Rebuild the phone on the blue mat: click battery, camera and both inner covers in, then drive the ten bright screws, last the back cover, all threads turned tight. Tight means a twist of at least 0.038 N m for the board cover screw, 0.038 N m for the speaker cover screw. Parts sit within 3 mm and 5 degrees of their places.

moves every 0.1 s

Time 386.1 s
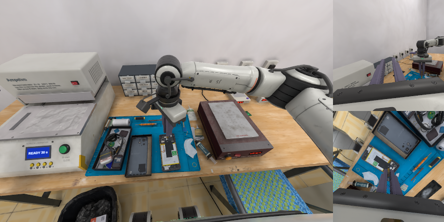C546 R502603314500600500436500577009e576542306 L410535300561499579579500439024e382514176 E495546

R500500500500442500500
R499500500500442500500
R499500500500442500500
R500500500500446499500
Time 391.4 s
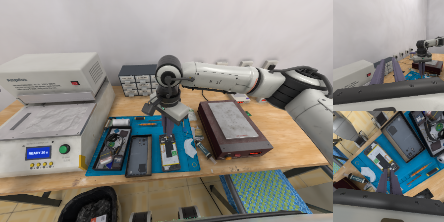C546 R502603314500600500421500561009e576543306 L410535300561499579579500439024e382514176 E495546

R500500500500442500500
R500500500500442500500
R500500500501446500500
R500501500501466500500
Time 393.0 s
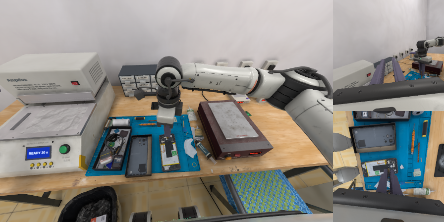C546 R502604314500600500526500597009e576543306 L410535300561499579579500439024e382514176 E495546

R500501499499559500500
R500501499499559500500
R500502499500559500500
R499501499500559500500
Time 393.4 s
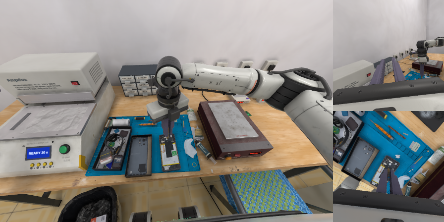C546 R502603314500600500591500541009e576544306 L410535300561499579579500439024e382514176 E495546

R499501500500559500500
R500501500500558500500
R500501500500558500500e501498500
R500501500500559500500
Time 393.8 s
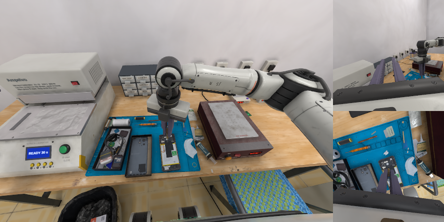C546 R502603314499600500589501455009e576544306 L410535300561499579579500439024e382514176 E495546

R500501500500559500500
R500501500500558500500
R500501500499554500500
R500501500499534500500
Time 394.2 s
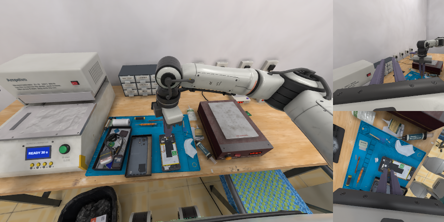C546 R502603314500600500523501403009e576544306 L410535300561499579579500439024e382514176 E495546

hold
R500501500500502500500
hold
hold
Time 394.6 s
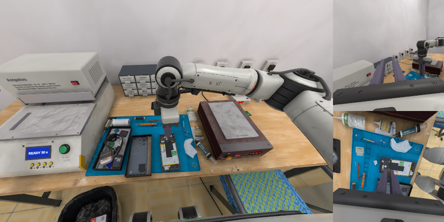C546 R502603314500600500512500401009e576544306 L410535300561499579579500439024e382514176 E495546

R499500500
R499498500500496500500
R499498500500475500500
R500499500500453500500
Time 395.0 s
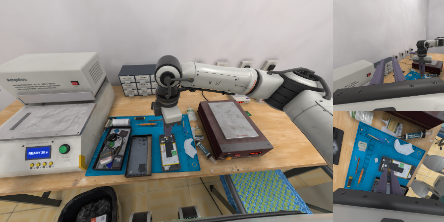C546 R501603314500600500538500407009e576544306 L410535300561499579579500439024e382514176 E495546

R500499500500444500500
R501500500500442500500
R501500500500441500500
R500500500500441500500
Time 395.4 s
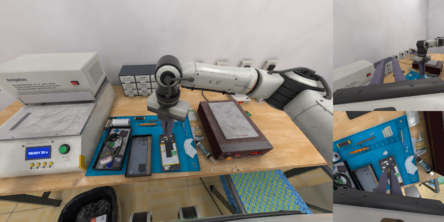C546 R502603314500600500596500471009e576544306 L410535300561499579579500439024e382514176 E495546

R500500500500442500500
R501500500500442500500
R501500501500442501500
R500500501500442501500
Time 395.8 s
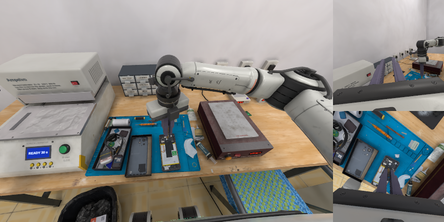C546 R502603314500600499583500556009e576543306 L410535300561499579579500439024e382514176 E495546

R500500500500441500500
R500500500501441500500
R500500501500442500500
R500500501500442500500
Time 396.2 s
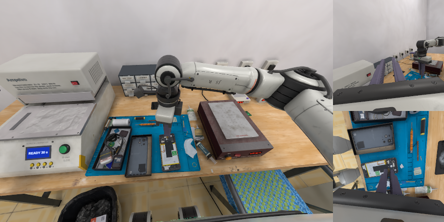C546 R502603314500600500509500600009e576543306 L410535300561499579579500439024e382514176 E495546

R500500500500441500500
R500500500500441500500
R500500501500442500500
R500500501500442500500
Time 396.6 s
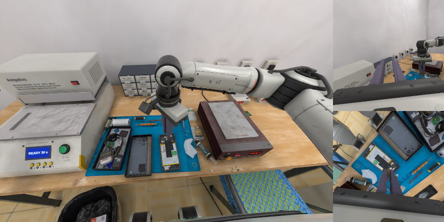C546 R502603314500600500428500569009e576543306 L410535300561499579579500439024e382514176 E495546

R500500500500442500500
R499499500500442500500
R499499500500441500500
R500500500500445500500
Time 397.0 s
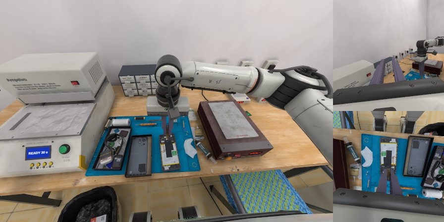C546 R502603314500600500401500488009e576543306 L410535300561499579579500439024e382514176 E495546

R500502500500466500500
R500503499500493500500
R500502499500523500500
R501502500500547500500
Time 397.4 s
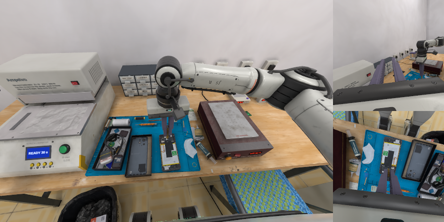C546 R502603314500600500401500484009e576543306 L410535300561499579579500439024e382514176 E495546

R501502500500557500500
R501502500500559500500
R501502499499559500500e500498500
R501502499499559500500
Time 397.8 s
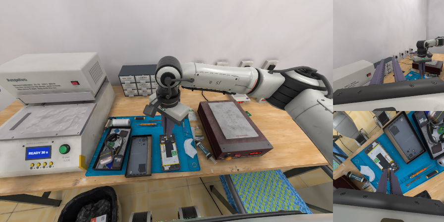C546 R502603314500600500432500573009e576543306 L410535300561499579579500439024e382514176 E495546

R501502500500559500500
R500502500500559500500
R500502499500560500500
R500502499500560500500
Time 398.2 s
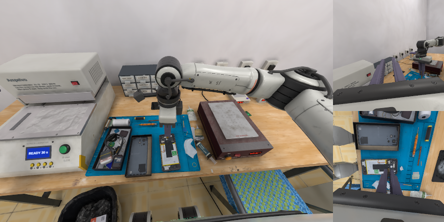C546 R502603314500600500515500599009e576543306 L410535300561499579579500439024e382514176 E495546

R500502499500559500500
R500501499499559500500
R500501499499559500500
R500501499500559500500
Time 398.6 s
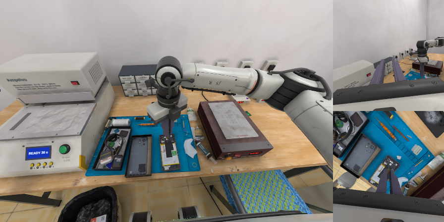C546 R502603314500600500586500550009e576544306 L410535300561499579579500439024e382514176 E495546

R500501500500559500500
R500501500500559500500
R500501500500558500500
R499501500500558500500
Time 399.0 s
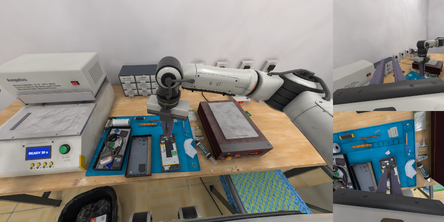C546 R502603314499600500594501465009e576545306 L410535300561499579579500439024e382514176 E495546

R499501500500559500500
R499501500499559500500
R500501500499558500500
R500501500500554500500
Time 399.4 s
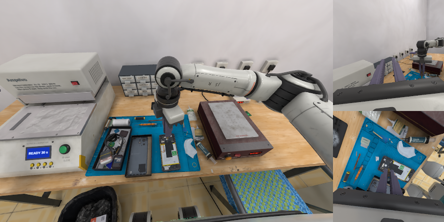C546 R502603314500600500532500405009e576545306 L410535300561499579579500439024e382514176 E495546

R500501500500534500500
hold
hold
R500501500500500500500
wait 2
R500500500
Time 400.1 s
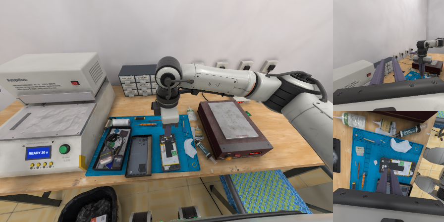C546 R502604314500600500513500401009e576546306 L410535300561499579579500439024e382514176 E495546

R500498500500496500500
R500498500500475500500
R500499500500453500500
R500500500500444500500
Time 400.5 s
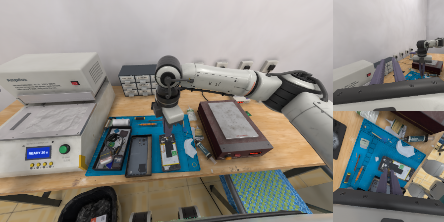C546 R502603314500600500548500412009e576545306 L410535300561499579579500439024e382514176 E495546

R500500500500442500500
R500500500500442500500
R500499500500442500500
R500499501500442500500
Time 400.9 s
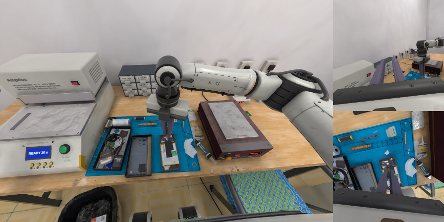C546 R502603314500600500598500481009e576545306 L410535300561499579579500439024e382514176 E495546

R501500501500441500500
R501500500500441501500
R500500500500442501500
R500500500500442500500
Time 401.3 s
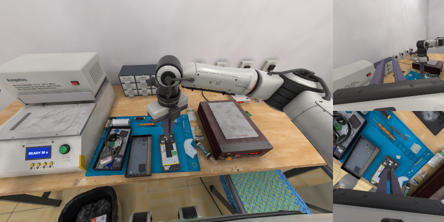C546 R502603314500600500576500565009e576544306 L410535300561499579579500439024e382514176 E495546

R500500500500441500500
R500500500500441500500
R501500501500442500500
R500500501500442500500
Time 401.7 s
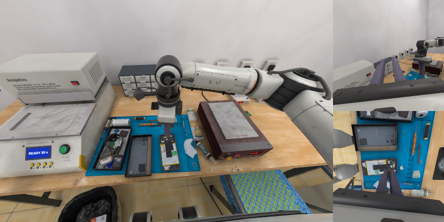C546 R502603314500600500497500600009e576544306 L410535300561499579579500439024e382514176 E495546

R500501500500442500500
R500501500500442500500
R500500500500441500500
R500499500500441500500
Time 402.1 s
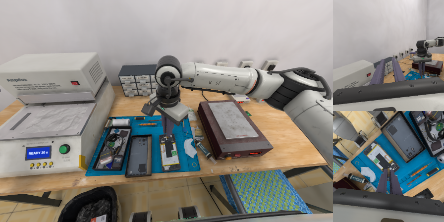C546 R502603314500600500421500561009e576544306 L410535300561499579579500439024e382514176 E495546

R499500500500442500500
R499500500500442500500
R499500500500446500500
R500501500500466500500
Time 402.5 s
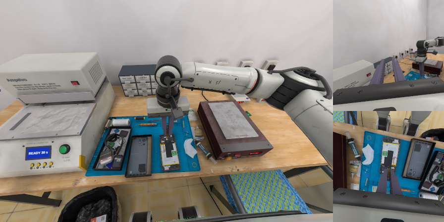C546 R502603314500600500402500479009e576543306 L410535300561499579579500439024e382514176 E495546

R501503500500492500500
R501503500500523500500
R501502500500547500500
R501502500500557500500
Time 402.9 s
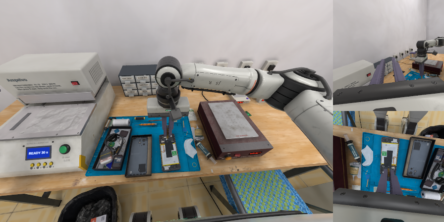C546 R502604314500600500400500505009e576544306 L410535300561499579579500439024e382514176 E495546

R500502500500559500500e501498500
R500502499500560500500
R501502499499560500500
R501502499499559500500
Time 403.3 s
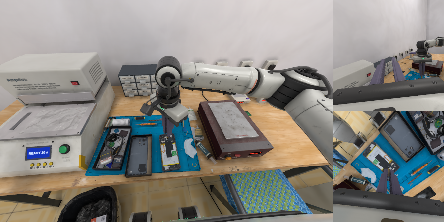C546 R502603314500600500441500580009e576543306 L410535300561499579579500439024e382514176 E495546

R501502500500559500500
R500502500500560500500
R500502499500560500500
R500502499500559500500
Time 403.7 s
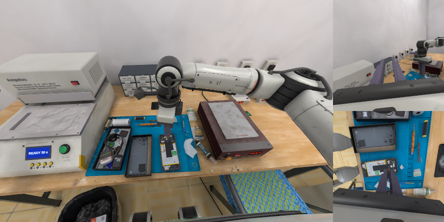C546 R502603314500600500525500597009e577544306 L410535300561499579579500439024e382514176 E495546

R500502499500559500500
R500502499499560500500
R500502499499560500500
R500502499500560500500
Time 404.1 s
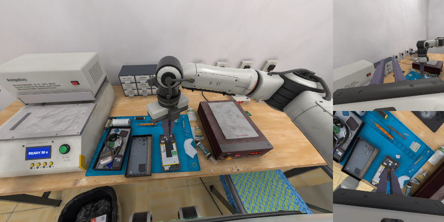C546 R502603314500600500591501541009e577544306 L410535300561499579579500439024e382514176 E495546

R500502500500559500500
R500502500500559500500
R499502500499560500500
R499502500499560500500
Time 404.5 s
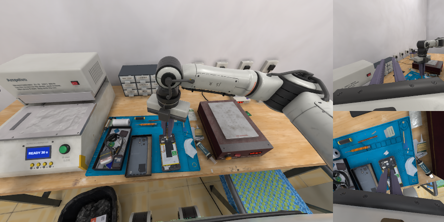C546 R502603314499600500589501455009e576545306 L410535300561499579579500439024e382514176 E495546

R500502500500560500500
R500502500500559500500
R500502500500555500500
R500502500499535500500
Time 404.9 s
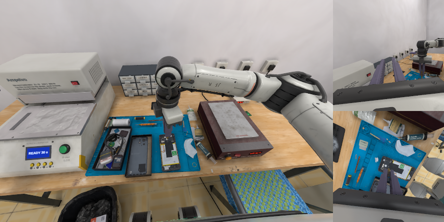C546 R502603314500600501524501403009e576546306 L410535300561499579579500439024e382514176 E495546

R500502500499513500500
hold
R500502500500501500500
R500501500
R500500500
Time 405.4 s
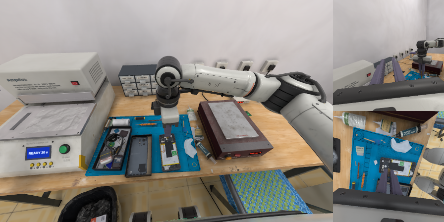C546 R502603314500600500513500401009e576546306 L410535300561499579579500439024e382514176 E495546

R499498500500497500500
R499498500500476500500
R500499500500453500500
R501500500500444500500
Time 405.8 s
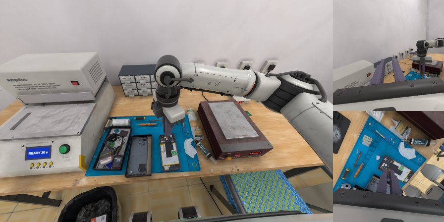C546 R501603314500600500557500418009e576546306 L410535300561499579579500439024e382514176 E495546

R501500500500442500500
R500500500501442500500
R500500500501442500500
R501500500500441500500
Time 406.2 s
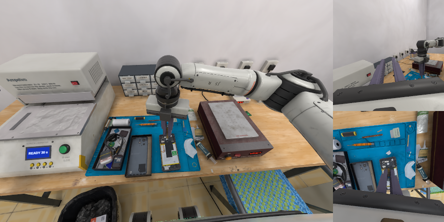C546 R502603314500600500600500492009e576545306 L410535300561499579579500439024e382514176 E495546

R501500500500441500500
R500500500500442500500
R500500500500442500500
R500500500500442500500
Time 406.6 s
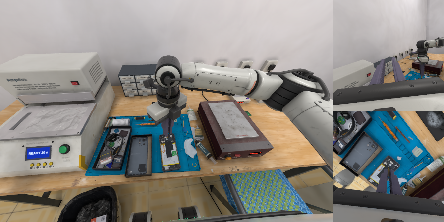C546 R502603314500600500576500565009e576545306 L410535300561499579579500439024e382514176 E495546

R501500501500441500500
R500500501500441500500
R500500500500442500500
R500500500500442500500
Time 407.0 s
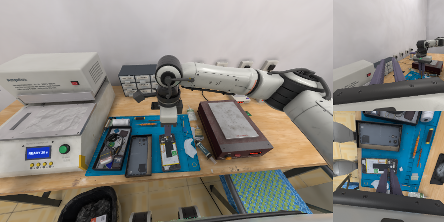C546 R502603314500600500487500599009e576544306 L410535300561499579579500439024e382514176 E495546

R500500500500442500500
R500500500500442499500
R500500500500441499500
R499500500500441500500
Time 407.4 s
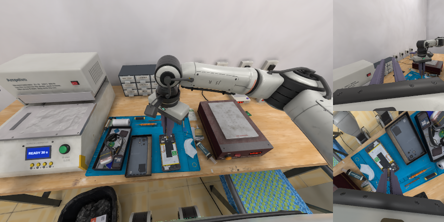C546 R502603314500600500414500552009e576544306 L410535300561499579579500439024e382514176 E495546

R499500500500442500500
R500500500500442500500
R500500500500445500500
R500502500500466500500
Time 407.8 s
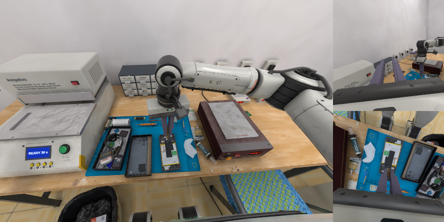C546 R502603314500600500404500473009e576543306 L410535300561499579579500439024e382514176 E495546

R500503500500493499500
R500502500500523500500
R501502500500547500500
R501502500500557500500
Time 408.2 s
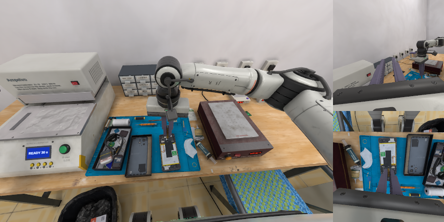C546 R502603314500600500401500516009e576544306 L410535300561499579579500439024e382514176 E495546

R501502500500559500500
R500502500500559500500
R501502499500560500500
R501502499500560500500
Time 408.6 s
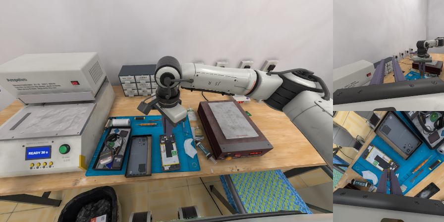C546 R502603314500600500450500587009e576544306 L410535300561499579579500439024e382514176 E495546

R501502500500559500500e501498500
R500502500500559500500
R500502500500560500500
R500502499500560501500
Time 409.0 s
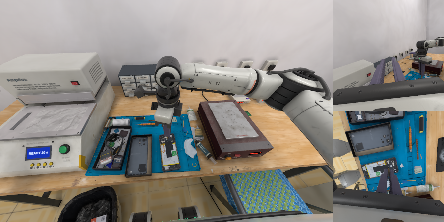C546 R502603314500600500536500593009e576544306 L410535300561499579579500439024e382514176 E495546

R500502499500560501500
R500502499500560500500
R500502500499559500500
R500501500499559500500
